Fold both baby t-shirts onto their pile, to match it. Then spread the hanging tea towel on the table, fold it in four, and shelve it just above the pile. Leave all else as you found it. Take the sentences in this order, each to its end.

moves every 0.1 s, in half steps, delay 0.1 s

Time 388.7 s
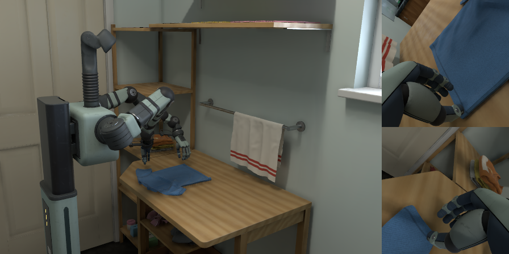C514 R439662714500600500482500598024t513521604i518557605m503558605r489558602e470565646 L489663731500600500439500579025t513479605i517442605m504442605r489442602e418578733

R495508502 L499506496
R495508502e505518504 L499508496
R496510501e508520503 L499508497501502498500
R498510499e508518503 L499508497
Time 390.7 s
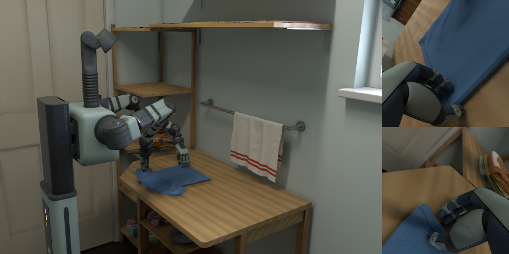C514 R437673716500600500482500598024t512521604i518557605m503558605r489558602e472578648 L489673731501600500441501581024t513479605i517443605m503443605r489442602e420587732

hold
hold
hold
hold
hold
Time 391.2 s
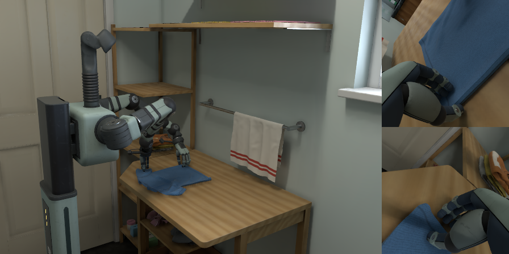C514 R437672716500600500482500598024t513521604i518557605m503558605r489558602e472577649 L489673731500600500441500581024t513479605i517443605m503442605r489442602e420586732

R499502497 L499500497
R499504497 L499502497
R499506497t500501500 L499504497
L499506497
R501504496
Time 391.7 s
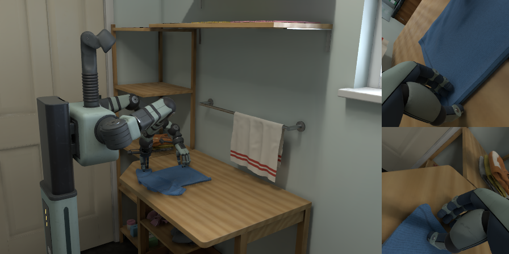C514 R437673716500600500482500598024t512521604i518557605m503558605r489558602e472577649 L489673731501600500441501581024t513479605i517443605m503443605r489442602e420587732

hold
Lm500499500
Rt501502500i500499500m500499500r500499500 Lt500498500i500500501m500501500r500502500
R501504496m500500501r500496500 L499504497t500496499i500501500r500505500
R502504494t501508498i500496499m500498500r500494500 L499504496t501491498i500503499m500502500r500506500
R502504494t500502500i500498500m500498500r500498500 Lt500498500i500502500r500502500
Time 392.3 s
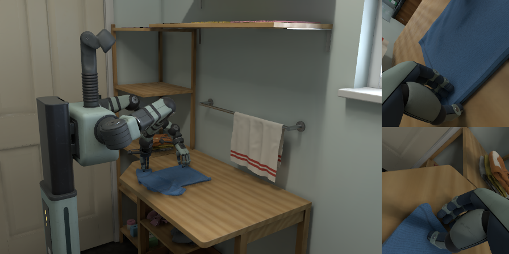C514 R437673716500600500482500598023t512522604i517557605m503558605r489557602e472577649 L489673731501600499441501581022t513478604i517444605m504444605r489443602e420587732

R500504494t500502500m500499500r500497500 L499504496t500496499i500502500r500503500
R500504494t501508498i500496499m500497499r500498500 Lt501490497i500507498m500502499
R500504494t502516495i500490497m500495498r500497500 L499504496t502481493i500511497m500505499r500503500
R501504492t502519493i500488496m500494498 Lt502482494
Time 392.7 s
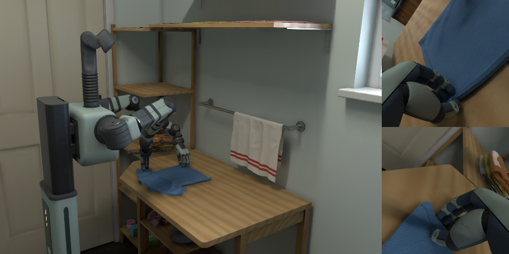C514 R437673715500600500482500598014t513528603i517553605m503555605r489552602e472577648 L490674730501600499441501581009t513469602i517449604m504446604r489448602e421587732

R500502494m500495498r500498500 L499502496i500507498r500502500
R500500494m500496499r500497500 L499504496i499508497m500503499r500503500
R501502492t501509497i499494498 Lt501490496i499509497m500504499r500503500
R501504492i499493498m500497500 L499504496m500504499
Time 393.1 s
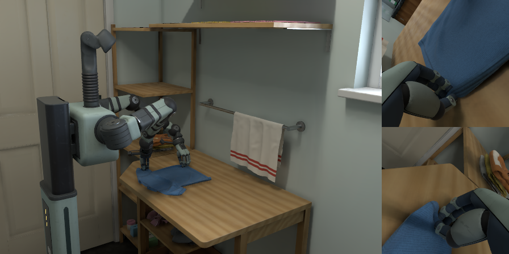C514 R437673714500600500482500598000t513538600i518548603m503550603r489550602e473577648 L490674730501600500441501581000t514463601i517451604m504450603r489451602e421587732

R501504492t501509497i499492498m500497500r500498500 L500504494t501489495i500510497
R503504492t502510496i500491497m500496499r500498500 L502504494m500504499r500501500
R503506491i500490497r500498500 Lt501488495r500501500
Rt502511496i500489497m500496499r500498500 L499506496i499510497m500504499r500502500
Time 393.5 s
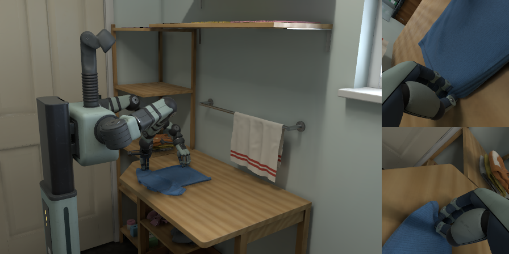C514 R437673714500600500482499598000t513538601i517549604m503549604r489548602e473576648 L490674730501600500441501581000t514463601i517451604m503451604r489453602e421587731

Rt501511495 Lt501487495
Rr500498500 L499504497i499511496
R500506494t501512495i499488496m501495499r500498500 Lt501486494i500511496m500504499r500501500
Rt502512494 Lr500501500
hold
Rt502513494i498487495m500495498r500498500 Li500512495m501505498r500501500
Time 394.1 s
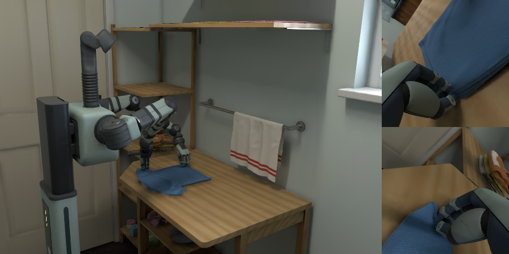C514 R438673713500600501482499598000t514539601i518548605m504547605r489544602e473576647 L491673729501600499441501581000t514464602i517452605m503452604r489455602e421587731

Lt501485493
hold
R504502495500498500500t502514494i500487495 L499502497503500503500
R504496495 L499500497
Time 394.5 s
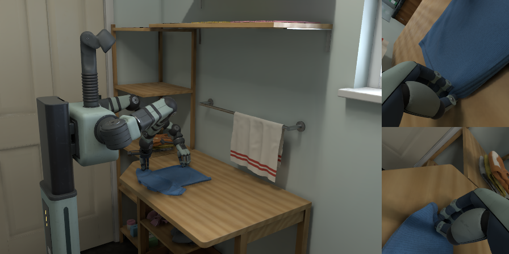C514 R437673713500600501482499598000t513538602i517548605m503547604r489543602e473576647 L491673729501600500441501581000t514464602i518452605m504452604r489456602e421587731

R504488493503496499500m501495498 L499496496503500503500
R502482494504494499500 L498492495505500504500
R501480492506494502500t502514493m500494498r500499500 L499490496
R501478492506494502500i498487495 L501488496506500502500
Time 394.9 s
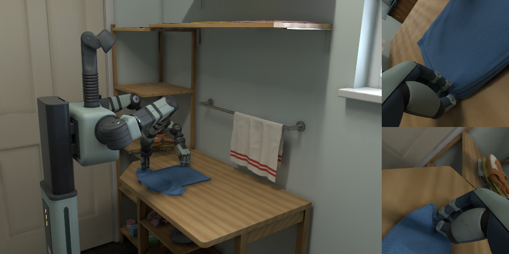C514 R438670712499600503478497598000t513539602i518547605m504547605r489543602e474575646 L491673729498600502441497581000t515464602i519452605m504452604r489456602e422585730

R503478491506494502500m500494497 L501490496507500504500r500501500
R506476489506494502500 L499490496507500504500t501486494
R509476486506492502500t503515493i499486494 L499488496505500504500
R508476484506490502500 L502488494507500504500
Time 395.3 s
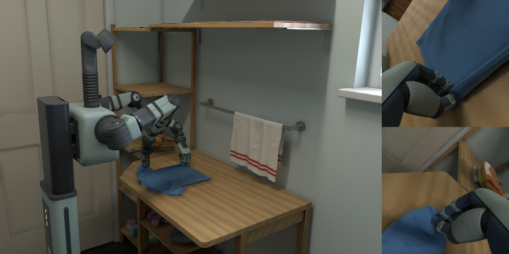C514 R439666711498600507474493596000t512539602i517547605m503546605r489542602e477572642 L491671729495600507441492580000t514462602i519452605m504454604r489457602e423583729

R512472479509490503500m501495498 L503490492508500507500m500504499
R516468472511490504500 L503488491510500508500i498513495
R521468465511488506500r500499500 L506488487510500508500
R524470460511486506500 L507490486510500508500t502486493m500504498r500501500
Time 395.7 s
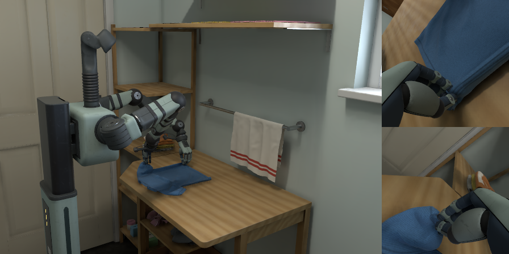C514 R442660706495599513467486593000t511539602i516548605m504542603r489542602e482568636 L492669728490599512442484580000t513462602i518451605m504454604r489457602e426579725

R528474457513486506500 L507490486513500506500i499514495
R526480456513486506500 L507492486513500506500
R525490458513486506500e540518438 L507496486512500508500
R524498460513486506500 L507498486512500508500t502485493m500504498
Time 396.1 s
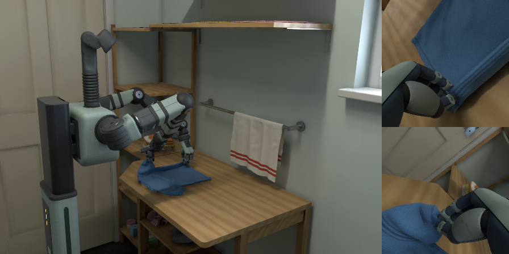C514 R448655698489597522458476588000t511539602i516548605m504542603r489541602e490567623 L493667725485597520443475578000t513462602i519453605m503454604r489458602e429576720

R524506460512486508500 L507500486512500508500
R524510462510486508500 L507502486512500508500
R521514463510486508500 L506502487512500508500r500501500
R521514465512486508500 L505502487510502508500
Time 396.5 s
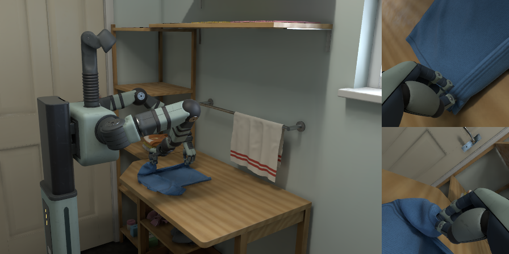C514 R453656690482594529451466580000t511539602i516548605m504543604r489541602e497572611 L495668723479593529445464575000t513462602i520452606m503455604r489458602e433577714

R519514469512486508500 L504502489510500508500
R518516472510488508500 L504502489510500508500
R515518475508490507500 L503502491508500507500
R512518477506490506500 L503502491509500505500
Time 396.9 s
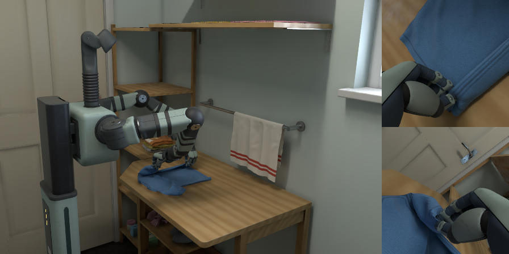C514 R457659684474590534446457572000t511539602i516548605m504543604r489541602e500578604 L496668721474590535447456573000t513462602i520452606m503455604r489459602e436578709

R511518480506490506500 L503504492509500505500
R510520482506490506500 L500504494507500504500
R509520486505490504500 L500504494505500504500
R506520487505492504500 L499504496505500504500
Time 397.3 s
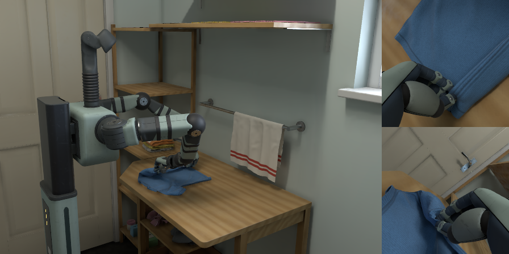C514 R460663679467587536443451566000t511539602i516548605m504543604r489541602e502584600 L497669719471587540449450570000t513462602i520452606m503455604r489459602e438580704

R504516489505494504500 L499504496505500504500
R504514489503494503500 L499502497506500502500
R502508494
hold
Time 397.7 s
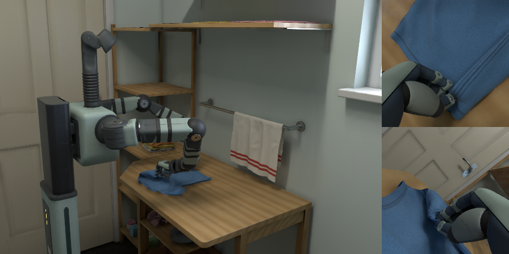C514 R462667677463585537441448561000t511539602i516548606m504543604r489541602e502588600 L498670719469584543450446568000t513462602i520452606m503455604r489459602e439582702

R497500501 L497498501500500500500
hold
hold
L496498499
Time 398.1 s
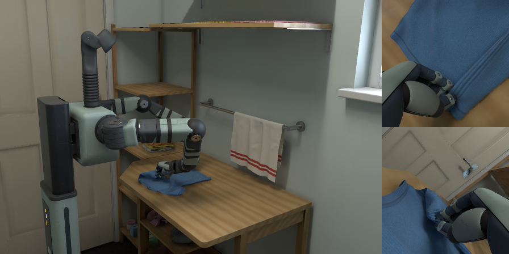C514 R462667677463585537441448561000t511539602i516548606m504543604r489541602e502588600 L498670719468584544450446568000t513462602i520452606m503455604r489459602e439583702

hold
R496498501
R495498502
hold
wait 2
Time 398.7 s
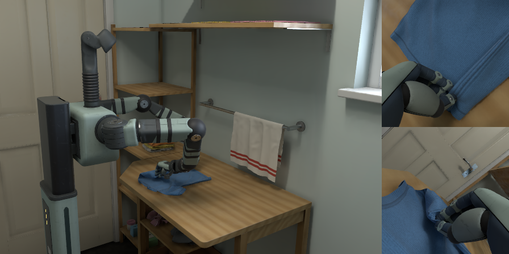C514 R461667678463585537441448561000t511539602i516548606m504543604r489541602e502588600 L498670719468584543450446568000t513462602i520452606m503455604r489459602e439583701

R501498496 L499498497
R503498492502500501500 L499500496
R504500489 L501500492
R505500487 L501498492
R507500486 L503498491
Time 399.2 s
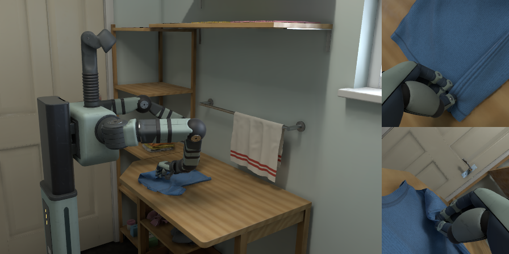C514 R462667677463585538441447561000t511540602i516548606m504543604r489541602e502589599 L498670718468584543450446568000t513462602i520452606m503455604r489459602e440583701

R508500484 L503498491498500499500
R510500484 L503498491
R509500486 L503498491
R507500486 L504500489
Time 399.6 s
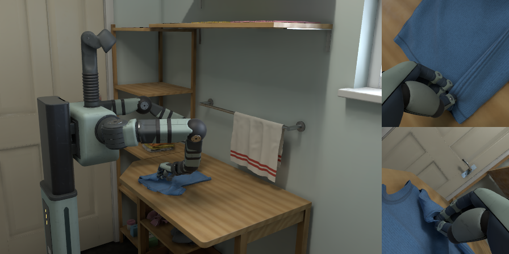C514 R464667673463585538441447561000t511540602i516548606m504543604r489541602e502588596 L500670716469585543450447568000t513462602i520452606m503455604r489459602e440585700

R506500487 L503500491
R504500489 L500498494
R503500491 L499496496
hold
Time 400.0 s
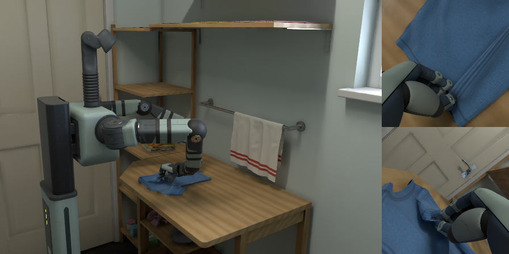C514 R466667670463585538441447561000t511540602i516548606m504543604r489541602e503588594 L501670714468585543450447569000t513462602i520452606m503455604r489459602e441586699

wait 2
R498500499
hold
L494498500
R497498501 L493498502
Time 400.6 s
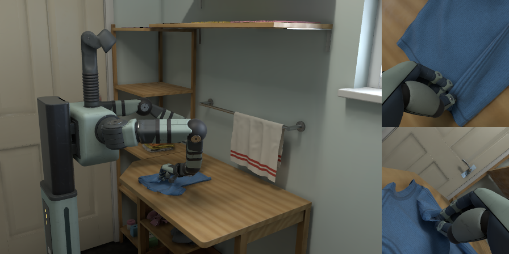C514 R467668669463585538441447561000t511540602i516548606m504543604r489541602e503588594 L502670714468585543450447569000t513462602i520452606m503455604r489459602e441586699

hold
hold
hold
R499498497497500497500t503513494i501486495r500501500 L499498496497500497500t501487494i497512495r500499500
R500498494494502494500t502504498i501492497m500501500r500504500 L503498491492500493500t500495498i497507497m501501500r500496500
